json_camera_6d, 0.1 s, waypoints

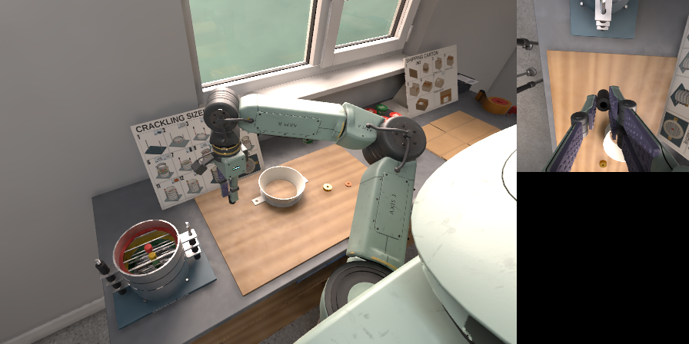R -70 54 692, 1 72 69, -53 -58 62, 16. Base. Camera 736, 0 -73 -69
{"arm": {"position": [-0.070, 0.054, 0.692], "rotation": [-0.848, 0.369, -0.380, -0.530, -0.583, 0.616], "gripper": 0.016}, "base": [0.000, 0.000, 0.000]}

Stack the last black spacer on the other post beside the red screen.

{"arm": {"position": [-0.137, 0.066, 0.647], "rotation": [-0.843, 0.367, -0.395, -0.539, -0.579, 0.612], "gripper": 0.010}, "base": [0.000, 0.000, 0.000]}
